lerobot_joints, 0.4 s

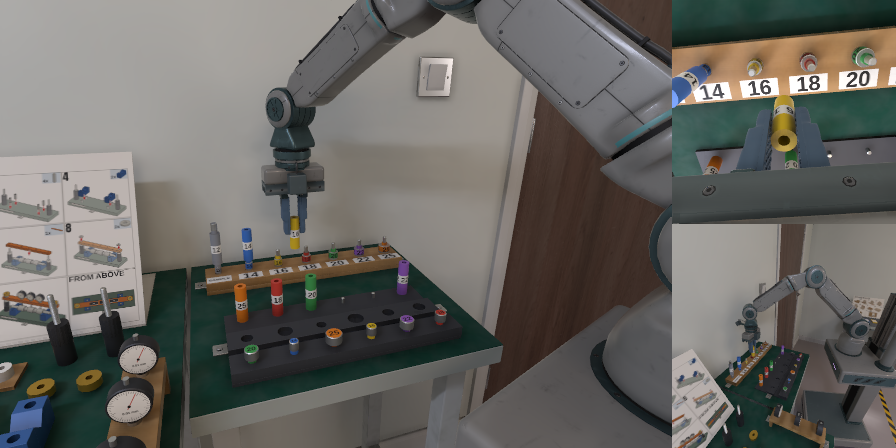R joints -5 45 9 81 -7 55 33, 649 106 111, -1 0 -100, -30 -95 0, 18. Torso joints 518. Base. Camera 12 471 392, 76 -55 -35, -59 -81 1
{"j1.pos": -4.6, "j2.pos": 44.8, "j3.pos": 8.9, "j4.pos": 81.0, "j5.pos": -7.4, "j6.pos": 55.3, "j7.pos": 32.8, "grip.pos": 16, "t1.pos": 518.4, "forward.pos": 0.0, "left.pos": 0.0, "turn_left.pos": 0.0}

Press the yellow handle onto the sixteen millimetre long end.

{"j1.pos": -6.6, "j2.pos": 51.1, "j3.pos": 8.5, "j4.pos": 69.7, "j5.pos": -7.5, "j6.pos": 59.8, "j7.pos": 33.4, "grip.pos": 0, "t1.pos": 518.4, "forward.pos": 0.0, "left.pos": 0.0, "turn_left.pos": 0.0}
